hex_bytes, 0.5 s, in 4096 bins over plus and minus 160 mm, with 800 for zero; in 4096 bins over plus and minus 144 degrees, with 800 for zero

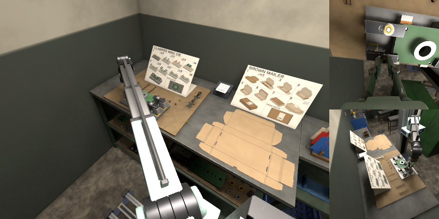R -252 661 878, 0 100 0, 90 0 -43, 16. Base. Camera 792, 0 70 72, 100 0 0

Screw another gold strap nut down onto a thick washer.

800800800803802B84E37800800800
